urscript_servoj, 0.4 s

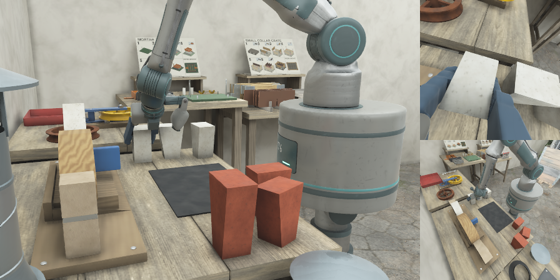R joints 4 49 112 -78 41 -30, 541 -194 72, 7 -64 -76, -99 -11 0, 59. Torso joints 220. Base. Camera 558 984 346, -17 -96 -23, -98 18 0
servoj([0.0701, 0.8501, 1.9567, -1.3528, 0.7104, -0.5196])
rq_move(87)
set_torso([0.220])
set_base([0.000, 0.000, 0.0000])

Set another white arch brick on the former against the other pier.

servoj([0.0156, 0.7227, 1.9686, -1.2167, 0.7812, -0.5263])
rq_move(123)
set_base([0.000, 0.000, -0.0001])
